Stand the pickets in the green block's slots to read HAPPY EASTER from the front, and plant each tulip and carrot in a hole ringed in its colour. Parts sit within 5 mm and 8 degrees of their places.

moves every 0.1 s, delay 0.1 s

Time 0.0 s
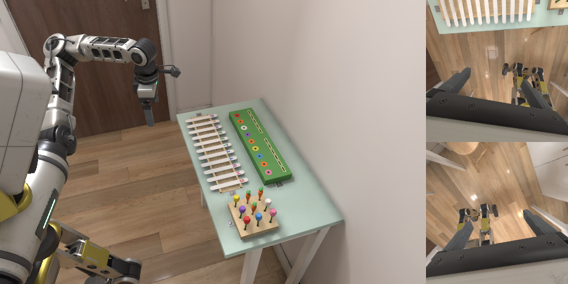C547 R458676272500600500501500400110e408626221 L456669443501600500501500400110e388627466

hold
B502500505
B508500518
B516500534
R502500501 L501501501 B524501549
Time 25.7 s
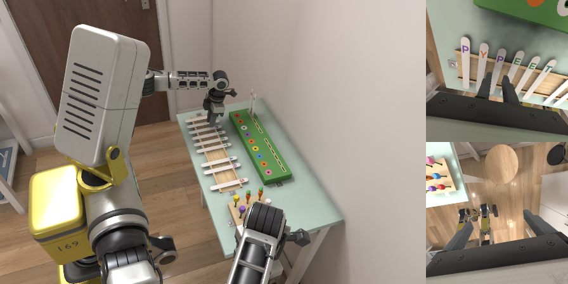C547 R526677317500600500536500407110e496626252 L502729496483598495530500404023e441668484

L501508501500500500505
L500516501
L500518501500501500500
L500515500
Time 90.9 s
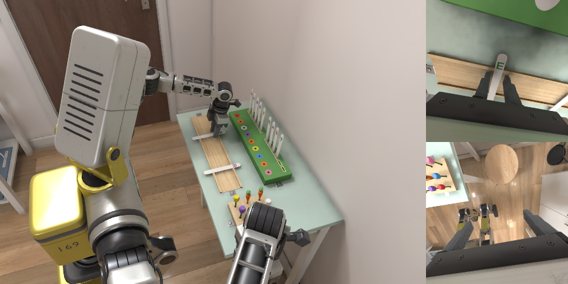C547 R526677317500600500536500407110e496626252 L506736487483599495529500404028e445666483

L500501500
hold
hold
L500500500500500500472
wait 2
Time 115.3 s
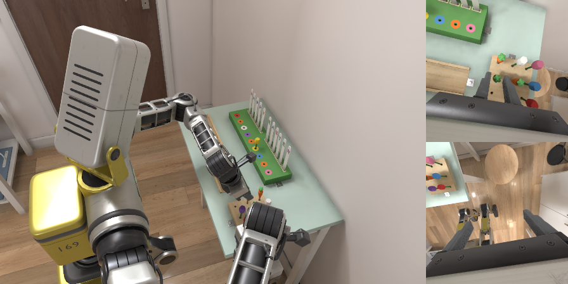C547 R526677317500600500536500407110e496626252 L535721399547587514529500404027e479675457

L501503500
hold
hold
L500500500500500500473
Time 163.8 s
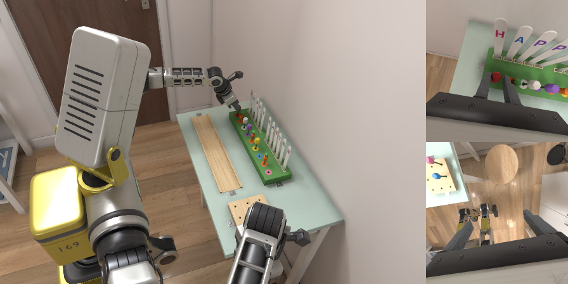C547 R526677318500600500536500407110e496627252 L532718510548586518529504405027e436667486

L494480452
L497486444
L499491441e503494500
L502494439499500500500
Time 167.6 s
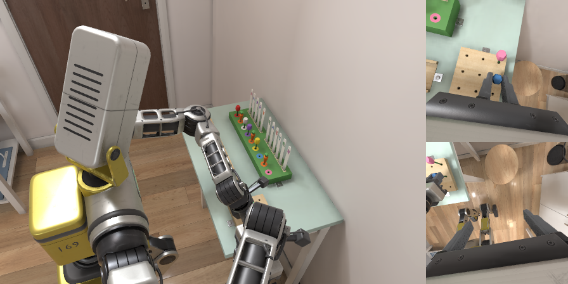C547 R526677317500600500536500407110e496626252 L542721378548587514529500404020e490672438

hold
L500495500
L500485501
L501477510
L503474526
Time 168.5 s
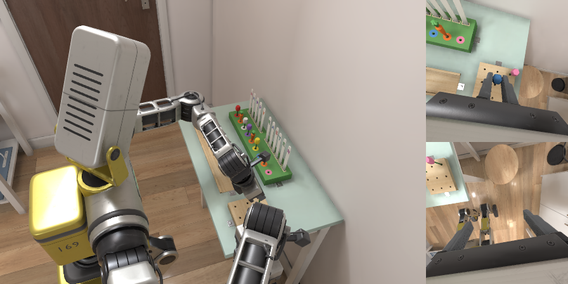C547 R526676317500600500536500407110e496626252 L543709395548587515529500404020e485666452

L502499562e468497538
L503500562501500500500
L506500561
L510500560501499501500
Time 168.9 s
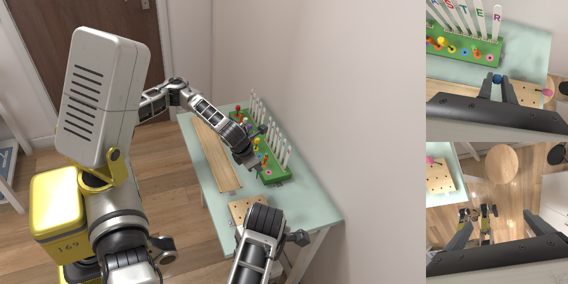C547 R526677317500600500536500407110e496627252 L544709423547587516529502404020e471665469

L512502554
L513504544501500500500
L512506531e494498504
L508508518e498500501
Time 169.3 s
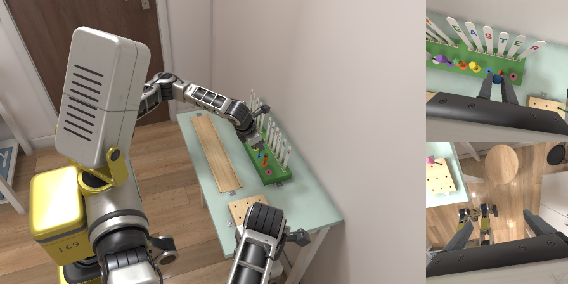C547 R526676317500600500536500407110e496626252 L550710448546587517529503404020e462665475

L504506508
L501504502
L500500500501500500500
hold
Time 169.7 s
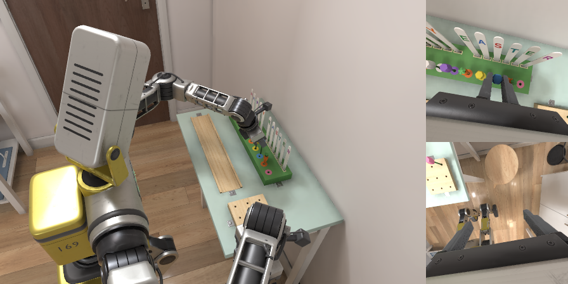C547 R526677317500600500536500407110e496626252 L552712452547587517529503404020e462665475

hold
hold
L500501500
L500503499499500501500
L500504499498500502500
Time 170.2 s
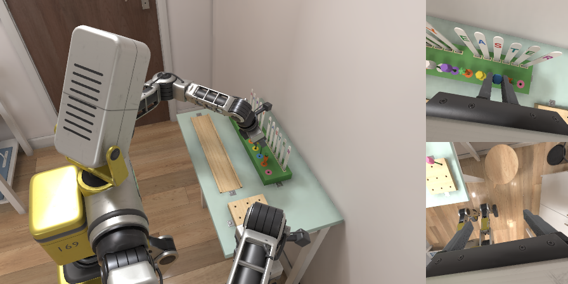C547 R526677317500600500536500407110e496626252 L552712452546587518529504404020e462666475

L500505500498500503500
L500506500498500503500
L500505500
L500505500
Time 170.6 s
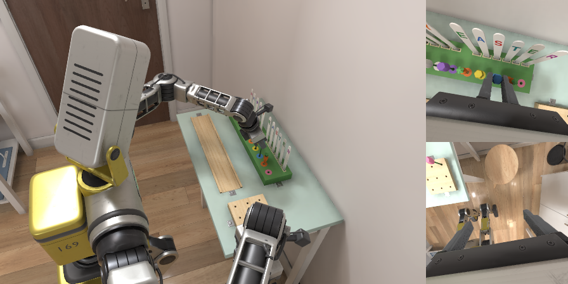C547 R526677317500600500536500407110e496626252 L552714451543589515529502404020e463666475

L500506500
L500506500
L500506500
L500505500
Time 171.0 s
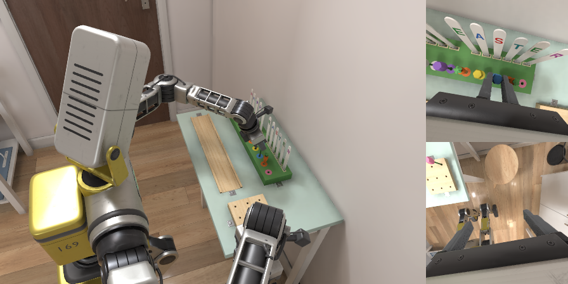C547 R526677317500600500536500407110e496626252 L552717451543589515529502404020e463668474

L500505500
L500505500
L500506500
L500506500
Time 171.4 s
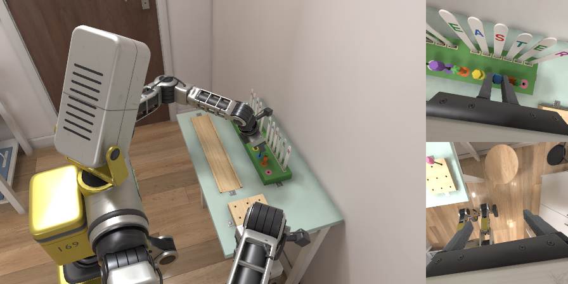C547 R526677317500600500536500407110e496626252 L552719451543589515529502404020e463668474

L500505500
L500504500
hold
hold
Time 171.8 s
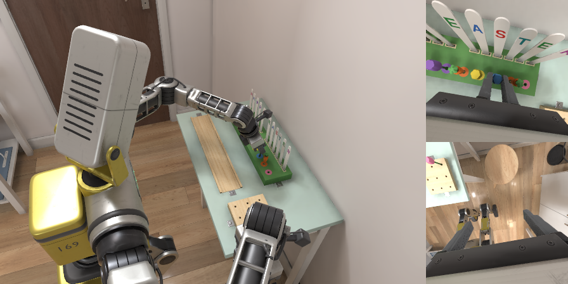C547 R526676317500600500536500407110e496626252 L552721451543589515529502404020e463669474

L500501500500500500510
L500501500500500500507
hold
hold
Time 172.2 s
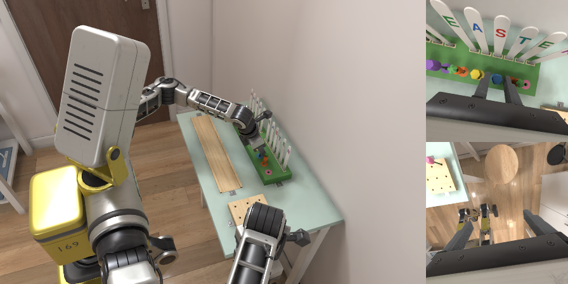C547 R526677317500600500536500407110e496626252 L552721451543589515529502404027e463669474

L499497499
L494487495
L490477487
L489474469500500499500e504489499
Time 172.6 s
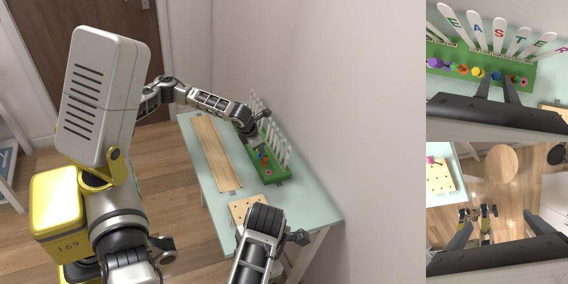C547 R526677317500600500536500407110e496626252 L550717450543589515529502404027e462669475

L491477451e515489491
L495485440500500499500e524493483
L499492437500500498500e530499475
L502497436e533500469
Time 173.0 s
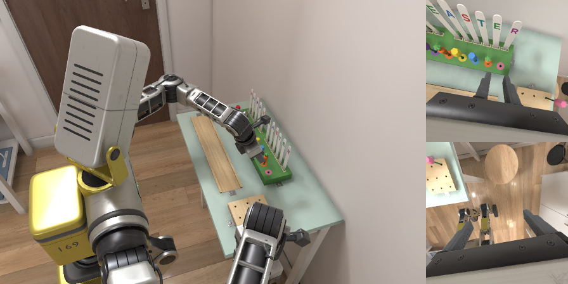C547 R526677317500600500536500407110e496626252 L547709428545588515529501404027e468664471

L504499435499500499500e534500463
L505500435499500498500e532502459
L504502437e529503456
L504504446e524503457
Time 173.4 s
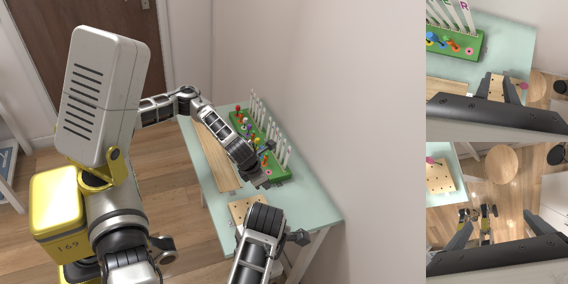C547 R526676317500600500536500407110e496626252 L548709399547587515529500404027e483665455

L504504456e517503464
L502504469500500499500e511501474
L501503480
L501501491
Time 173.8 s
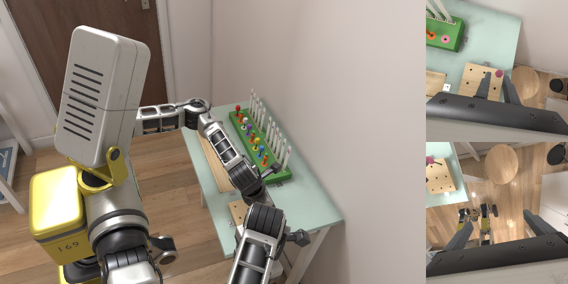C547 R526677317500600500536500407110e496626252 L549711381547587515530500405027e491666439

hold
hold
L505508502
L509516504
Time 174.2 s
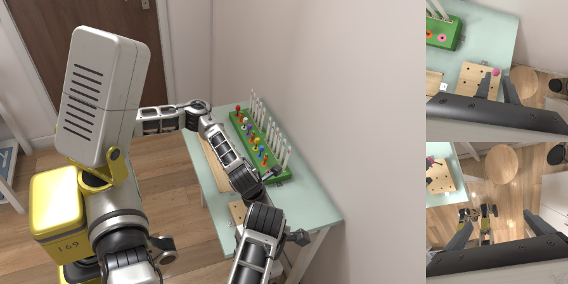C547 R526676317500600500536500407110e496626252 L550711380548587515530500404027e492666437

L509521504
L506521503
L503516501
L502509501
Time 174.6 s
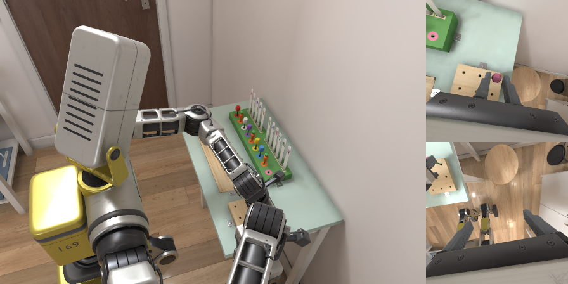C547 R526677317500600500536500407110e496626252 L553720382548587515530500404027e491670436

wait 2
L500500500
hold
L500500500500500500473
hold
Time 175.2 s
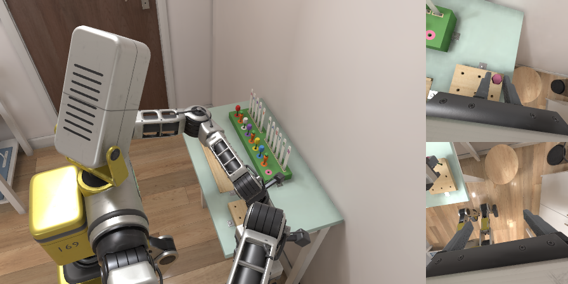C547 R526677317500600500536500407110e496626252 L554721382548587515530500404022e491671436

hold
hold
L500498500
L500490500
L500480503
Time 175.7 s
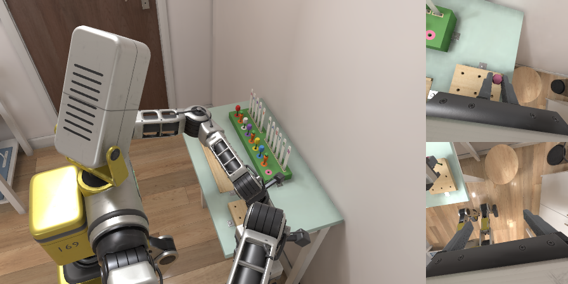C547 R526677317500600500536500407110e496626252 L554720382548587515530500404020e491671436

L502474519
L504474538e492483527
L505483553501500501500e485488536
L506492561e479494540
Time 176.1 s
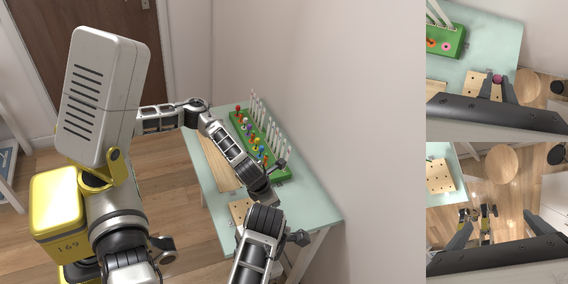C547 R526677317500600500536500407110e496626252 L554711390548587515530500405020e489666443

L506499563501500501500e477496538
L505500562
L505501554501500501500
L504503543502500500500
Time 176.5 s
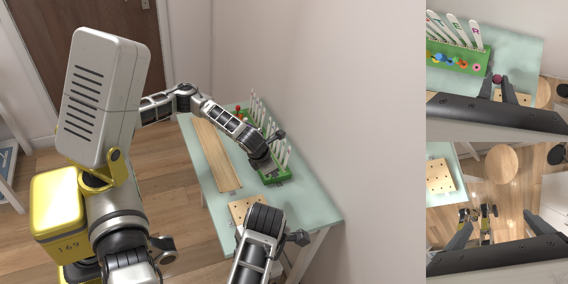C547 R526677317500600500536500407110e496627252 L557709418547587516529502404020e480664459

L503507528
L501509515
L500506505
L500502501
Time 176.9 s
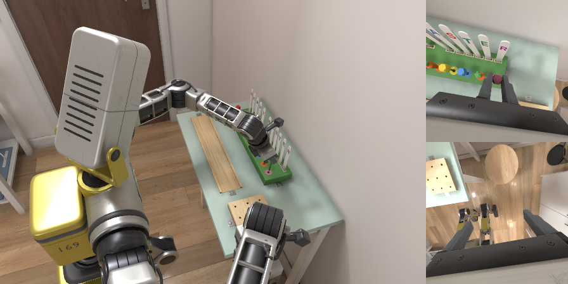C547 R526676317500600500536500407110e496627252 L558711431547587517529503404020e475666465

hold
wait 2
L500502499
L500504499500500499500
L500506500500500498500
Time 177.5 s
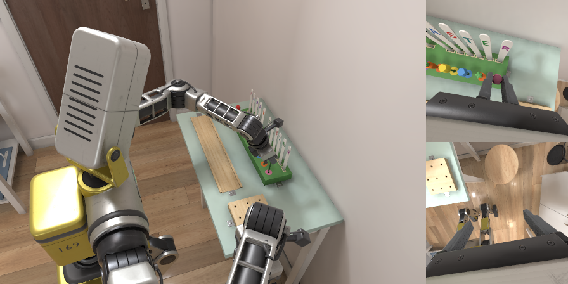C547 R526677317500600500536500407110e496627252 L558712431547587517529503404020e475666465

L500506501
L500505501500500499500
L500505500
L500506500
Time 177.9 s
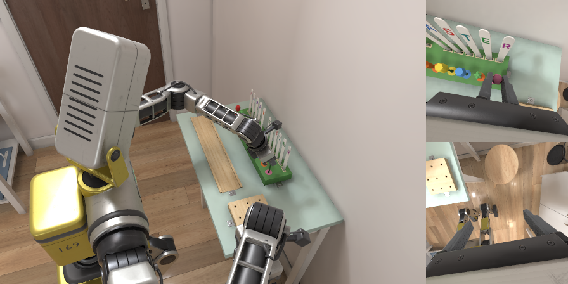C547 R526677317500600500536500407110e496627252 L558715431549586517529503404020e474668465

L500506500
L500506500
L500505500
L500505500
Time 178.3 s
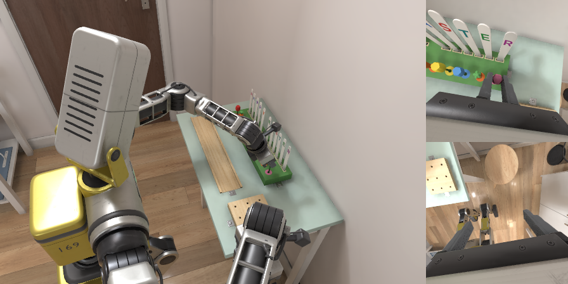C547 R526677317500600500536500407110e496627252 L558717431549586517529503404020e474669465

L500506500
L500506499
L500505499
L500504500
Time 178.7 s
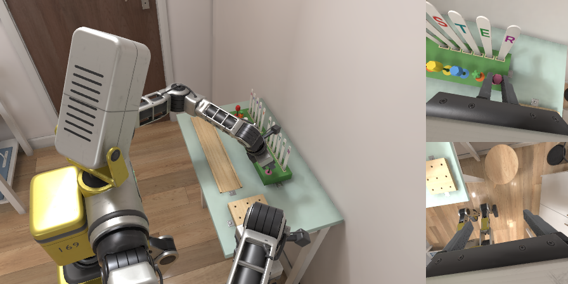C547 R526677317500600500536500407110e496627252 L558720431549586517529503404020e474670465

L500504500
hold
hold
L500501500500500500510
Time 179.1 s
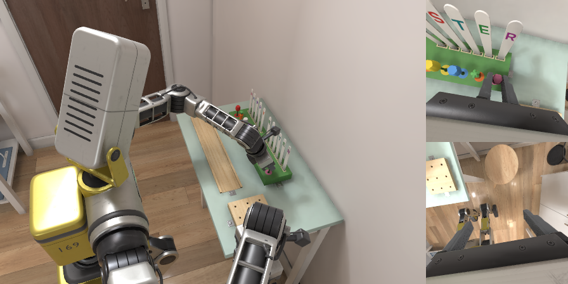C547 R526677317500600500536500407110e496627252 L558721431549585517529503404020e474671465

L500501500500500500507
hold
hold
L499498500
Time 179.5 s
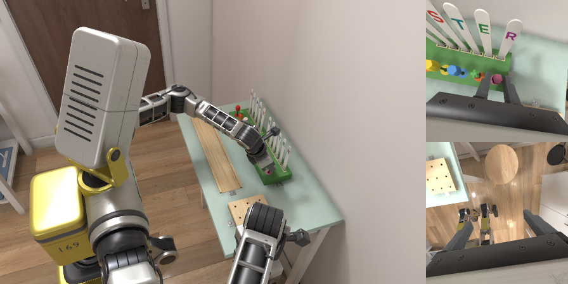C547 R526677317500600500536500407110e496627252 L558721431549585517529503404027e473671465

L494490498e498492503
L488480496e496487506
L479472493
L470467491499500501500
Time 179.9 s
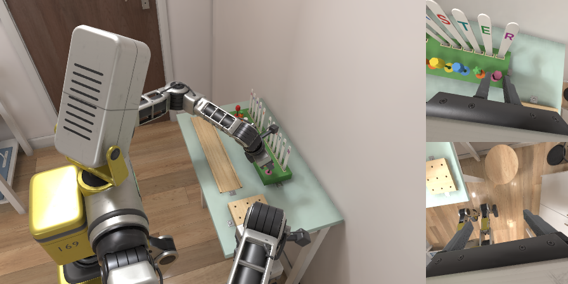C547 R526676317500600500536500407110e496626252 L556717430549585517529503404027e473668467

L465466489
L464469489498500501500
L468475490
L474481492499500501500
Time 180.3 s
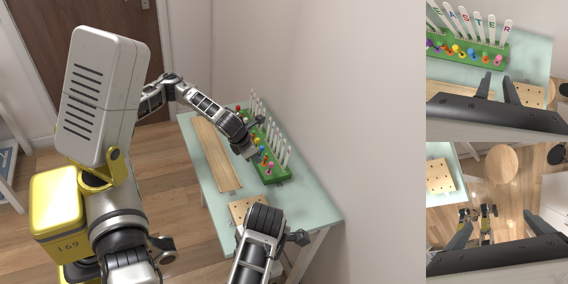C547 R526677317500600500536500407110e496626252 L541703426549586516529501404027e467662472

L482487495e496491503
L489493497e497491503
L495497498e499495500
hold
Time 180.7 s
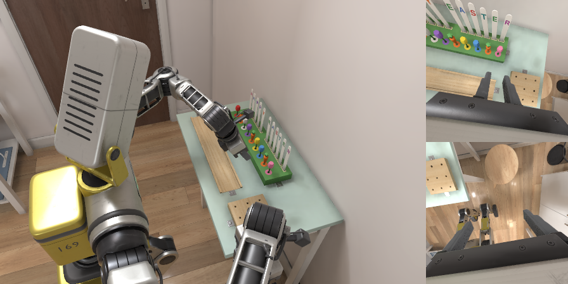C547 R526677317500600500536500407110e496626252 L532697423548586515529500404027e465659474

hold
hold
L500500500
hold
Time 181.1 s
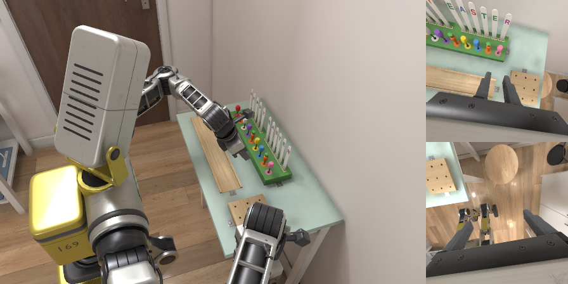C547 R526677317500600500536500407110e496626252 L532696423548587515529500404027e465658474

hold
hold
hold
hold
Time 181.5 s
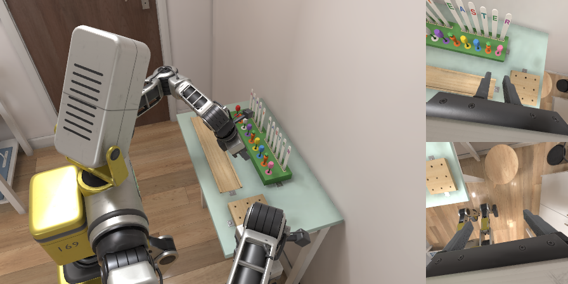C547 R526677317500600500536500407110e496626252 L532696423548587515529500404027e465658474

done
